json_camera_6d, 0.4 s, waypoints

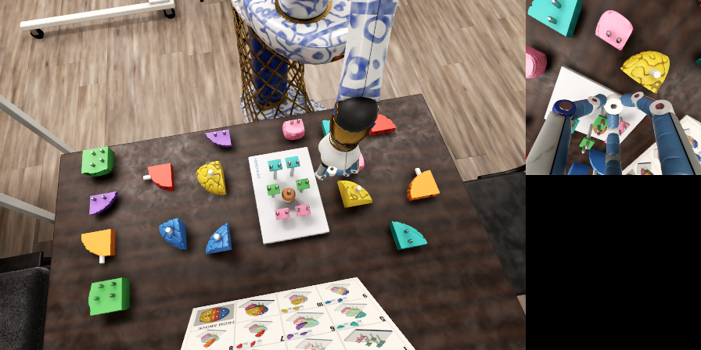R 173 -15 761, 4 38 92, 17 91 -39, 23, tips 0 -20 146, 18 11 146, -16 8 146. Base. Camera 1566, -3 -38 -92
{"arm": {"position": [0.173, -0.015, 0.761], "rotation": [0.984, -0.174, 0.030, 0.172, 0.906, -0.385], "gripper": 0.023, "thumb": [0.000, -0.020, 0.146], "index": [0.018, 0.011, 0.146], "middle": [-0.016, 0.008, 0.146]}, "base": [0.000, 0.000, 0.000]}

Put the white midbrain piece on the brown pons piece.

{"arm": {"position": [0.090, 0.016, 0.738], "rotation": [0.985, -0.172, 0.032, 0.171, 0.907, -0.385], "gripper": 0.008, "thumb": [0.000, -0.005, 0.139], "index": [0.000, 0.000, 0.136], "middle": [0.002, -0.001, 0.136]}, "base": [0.000, 0.000, 0.000]}
